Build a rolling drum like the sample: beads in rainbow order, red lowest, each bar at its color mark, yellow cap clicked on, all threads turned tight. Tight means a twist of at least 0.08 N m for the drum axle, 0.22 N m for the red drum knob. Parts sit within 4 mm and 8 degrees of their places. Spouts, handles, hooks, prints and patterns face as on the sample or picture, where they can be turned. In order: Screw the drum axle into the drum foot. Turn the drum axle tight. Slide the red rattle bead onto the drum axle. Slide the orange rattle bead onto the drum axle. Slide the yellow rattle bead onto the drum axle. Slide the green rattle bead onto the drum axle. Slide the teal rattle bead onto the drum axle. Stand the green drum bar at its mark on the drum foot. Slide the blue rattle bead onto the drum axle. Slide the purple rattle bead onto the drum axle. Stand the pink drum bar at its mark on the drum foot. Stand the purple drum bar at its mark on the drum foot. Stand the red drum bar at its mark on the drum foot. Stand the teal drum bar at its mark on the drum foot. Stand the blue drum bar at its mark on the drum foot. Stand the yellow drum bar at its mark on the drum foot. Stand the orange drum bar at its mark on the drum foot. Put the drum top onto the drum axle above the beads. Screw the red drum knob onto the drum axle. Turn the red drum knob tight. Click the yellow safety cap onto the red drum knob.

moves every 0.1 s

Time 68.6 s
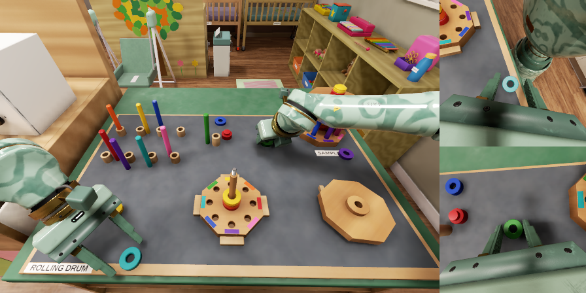C547 R538607358490586549598500521036e602539293 L459600274553579469449500414051e369546254 E500546

R500499499500500500460
R500499499500500500490
R500499500500500500490
R500500500500500500490
R500495499
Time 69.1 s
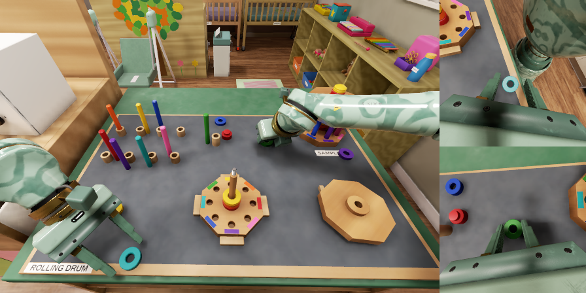C547 R538607358490586549598500521036e602539293 L459600274553579469449500414051e369546254 E500546

R500486499
R499474498
R498462495
R494455490
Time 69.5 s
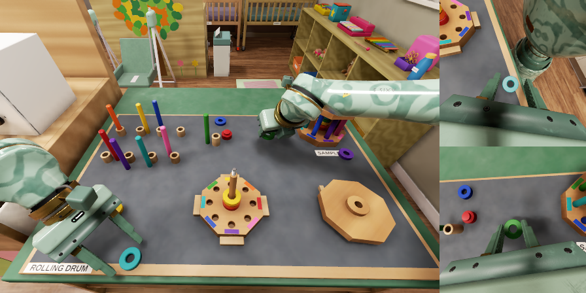C548 R538599357490586549598500521036e604534292 L459600274553579469449500414051e369546254 E500546

R490454482e501470495
R486458474
R482464467
R479472462
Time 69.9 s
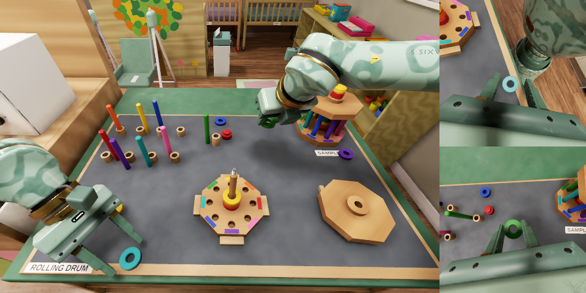C547 R532578346490586550598500521036e603522290 L459600274553579469449500414051e369546254 E500546

R477479458
R475484456
R475486455
R475488455
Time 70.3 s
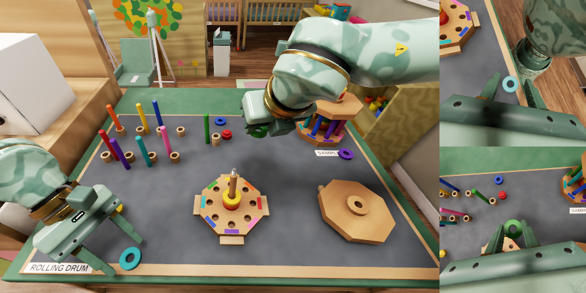C547 R521570328490586550598500521036e598514291 L459600274553579469449500414051e369546254 E500546

R476490457
R477492459
R478493461e474484504
R482498468
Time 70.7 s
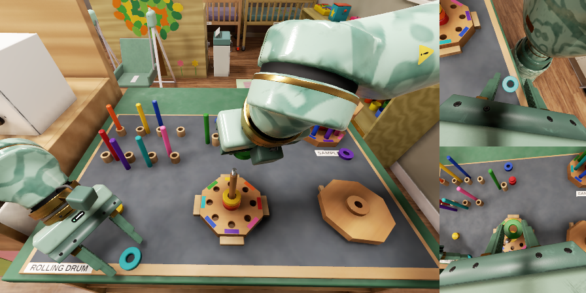C547 R512566312490586550598500521036e588507293 L459600274553579469449500414051e369546254 E500546

R489504480
R495506490
R498503496
hold
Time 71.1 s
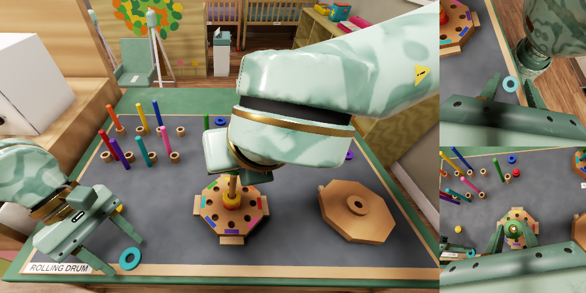C548 R508568304490586549598500521036e583507294 L459600274553579469449500414051e369546254 E500546

hold
R500500500
hold
hold
R500500500
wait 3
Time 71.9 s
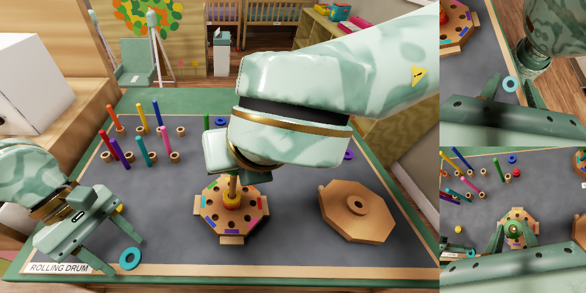C547 R508568304489587549598500521036e583507294 L459600274553579469449500414051e369546254 E500546

R500505500
R500510500
R501512499
R501512499
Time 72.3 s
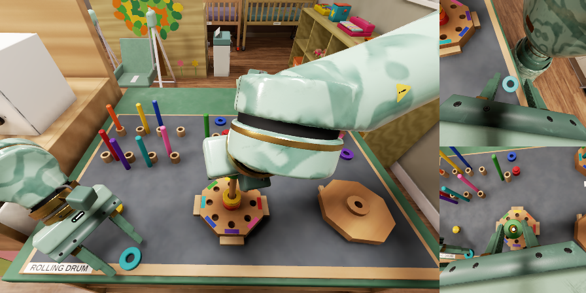C548 R508572304489586549598500521036e582509295 L459600274553579469449500414051e369546254 E500546

R500515499
R500518500
R500525500
R500530499
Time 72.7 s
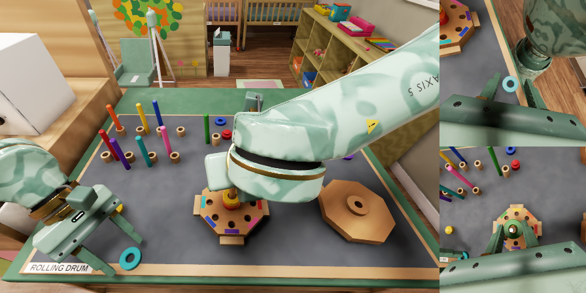C547 R508580304490587549598500521036e581514298 L459600274553579469449500414051e369546254 E500546

R500530499
R500527499
R500520499
R500512499
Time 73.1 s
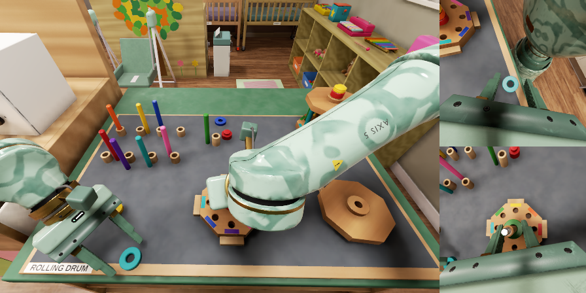C547 R508592304489587549598500521036e578521300 L459600274553579469449500414051e369546254 E500546

R501505499
R500501500
hold
hold
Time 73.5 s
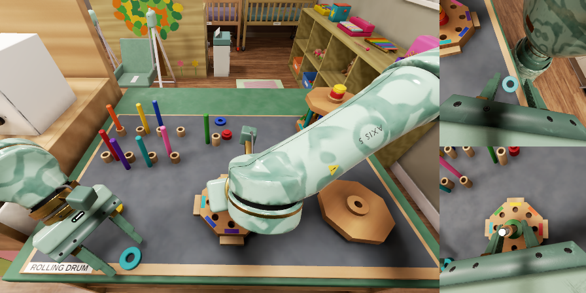C547 R508594304489586549598500521036e578522301 L459600274553579469449501414051e369546254 E500546

L500509500
L500517500
L500517500
L500513499
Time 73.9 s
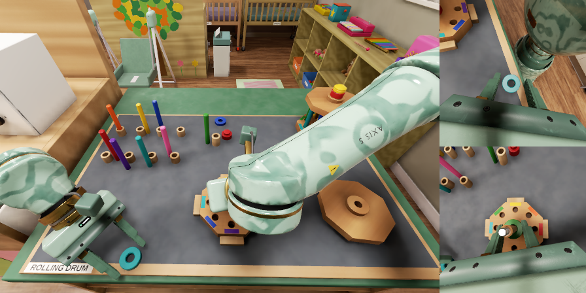C547 R508594304489586549598500521036e578522301 L459605274552579469449500414051e369548255 E500546

L500507500
hold
hold
hold
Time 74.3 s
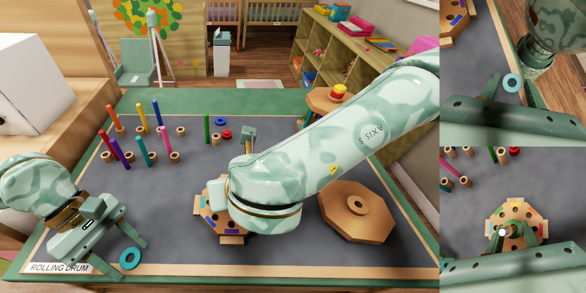C547 R508594304489586549598500521036e578522301 L459607274552579469449500414051e369548255 E500546

R500500500500500500515 L500499499500500500460
L500499500500500500460
L500499500500500500490
L500500500500500500490
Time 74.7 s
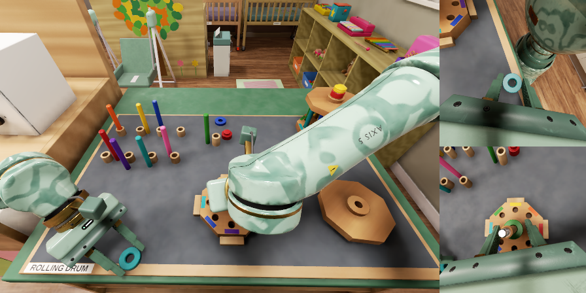C547 R508594304489587549598500521051e578522301 L459607274552579469449500414039e369548255 E500546

R500494499 L500500499500500500490
R500485499
R500473500 L501494500
R501460500 L502485500500499500500
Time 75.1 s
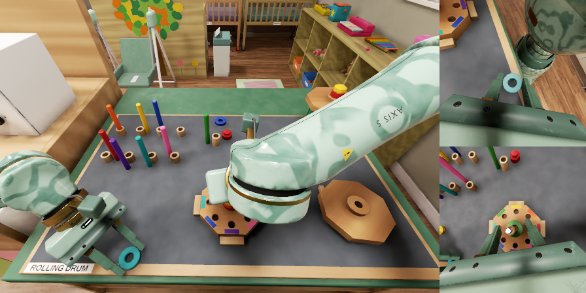C548 R508585304489586549598500521051e579518299 L459605274553579469449500414039e369548255 E500546

R503452500499500500500 L509476504500497500500
R507449501498500499500e516470483 L522469512500492500500
R520460504496500499500 L532466517500489500500
R538477507492500499500 L537465520500487499500
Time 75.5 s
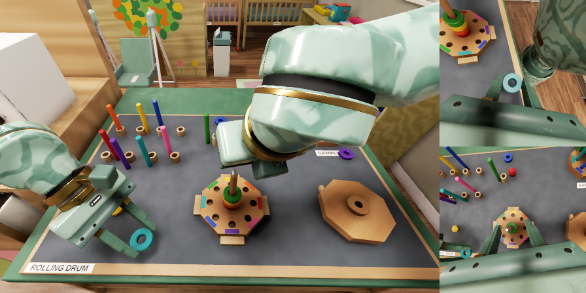C547 R514566305490589545598500521051e588507292 L469592280556580476461500408039e372545261 E500546

R550491509489500498500 L539465521500486499500e521489534
R553496509489501497500 L540465522500486500500
R553497509489501497500 L539466522501486499500
R554497509489500497500 L538467521501486499500
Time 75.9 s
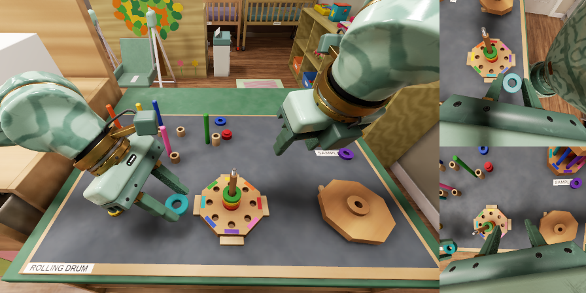C547 R538564310494596529598500521051e610511281 L487577290560580489481501402039e382540277 E500546

R553497509489500497500 L538467521500486499500
R550498508489500497500 L538469521500486499500
R539503507492500498500 L537476521500486500500
R523510504495500498500 L536484521500486500500
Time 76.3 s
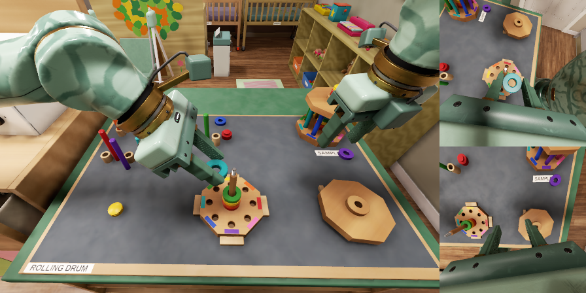C547 R557564313496599515598501521051e622515270 L503565300560580502502501400039e397532290 E500546

R510511502 L528496517501489499500
R503505501 L515509509501494499500
L504513503
L500507500
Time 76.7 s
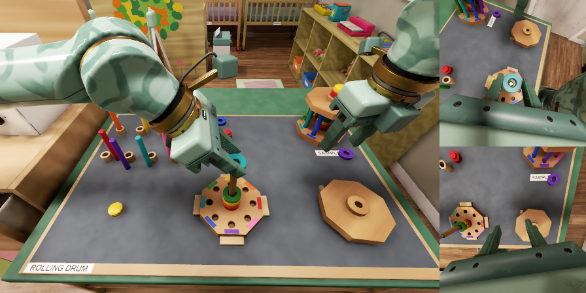C547 R558566313497599514598500521051e623517270 L510567303561579507510502400039e405532294 E500546

hold
hold
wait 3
L499500500
hold
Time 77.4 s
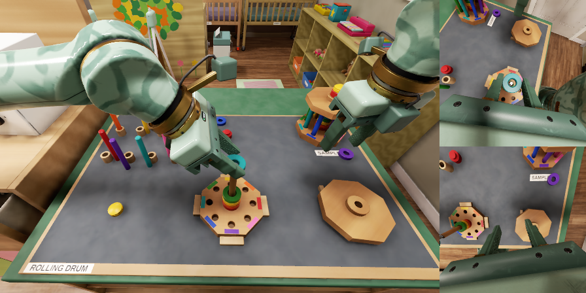C547 R558566313497599514598500521051e623517270 L509568303561579507510502400039e404532294 E500546

hold
hold
L500504499
L500509499
L500511499
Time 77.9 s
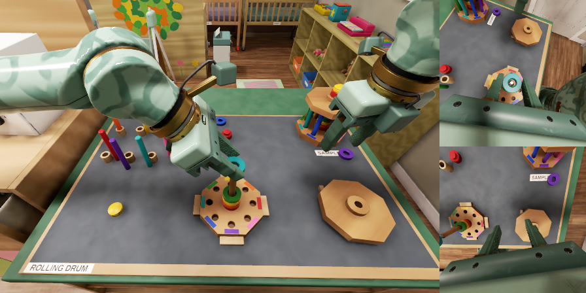C547 R558566313497599514598500521051e623517270 L509569303561579507510502400039e404534294 E500546

L500511500
L500513500
L500516500
L499521499
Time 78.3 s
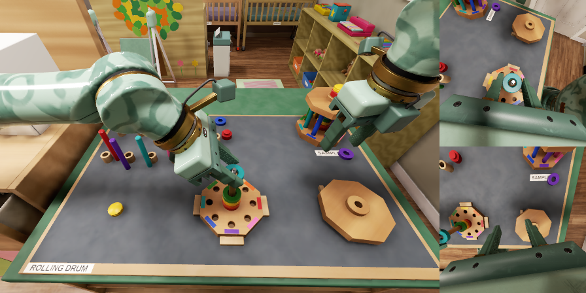C547 R558566313497599514598500521051e623517270 L509575303561579507510502400039e404537294 E500546

L500526499e499511500
L500527499
L500524499
L500517500
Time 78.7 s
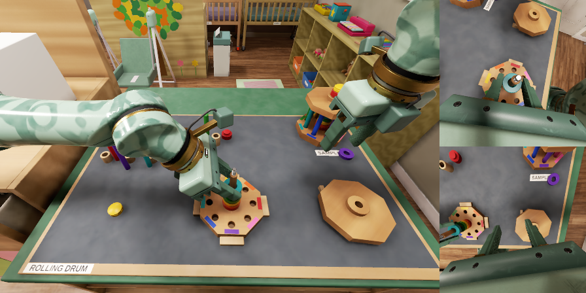C548 R558566313497599514598500521051e623517270 L509586303561579507509501400039e404543294 E500546

L500511499
L500505499
hold
hold
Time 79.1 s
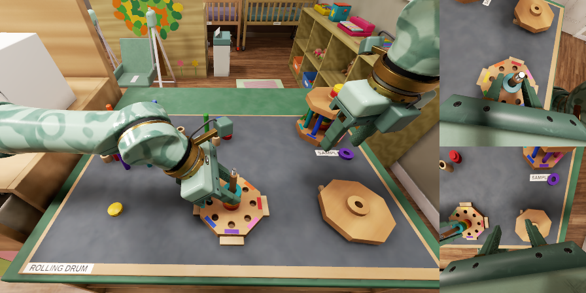C547 R558566313497599514598500521051e623517270 L509591303561579507509502400039e404545294 E500546

L500500500500500500510
L500500500500500500505
hold
hold
hold
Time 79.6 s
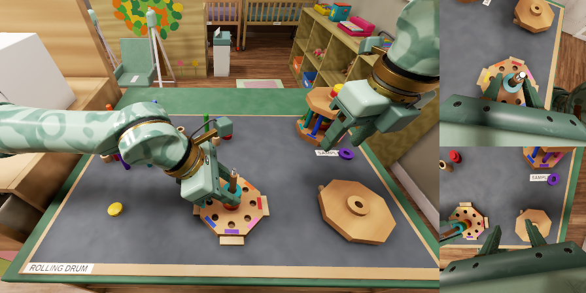C547 R558566313497599514598500521051e623517270 L509591303561579507509502400044e404545294 E500546

L500493499
L500484500500499501500
L499472500500498502500
L499462500500496503500
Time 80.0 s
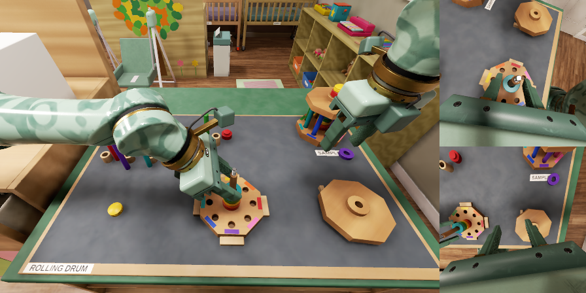C548 R558566313497599514598500521051e623517270 L509584303559580508511502401044e404540295 E500546

L499455501499495504500
L498452504499494505500
L494466517499491507500
L490487534498488509500
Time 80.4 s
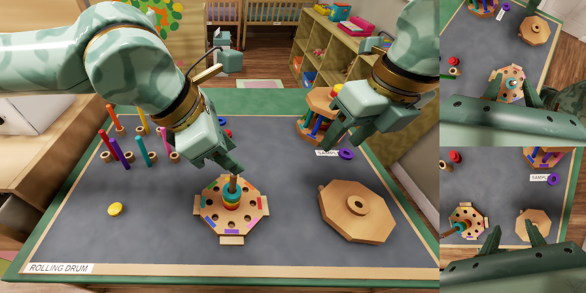C547 R558566313497599514598500521051e623517270 L508566307552585513522502402044e407527295 E500546

L487501545497487510500
L485508548497487510500
L484510548497486510500
L484511549496486510500
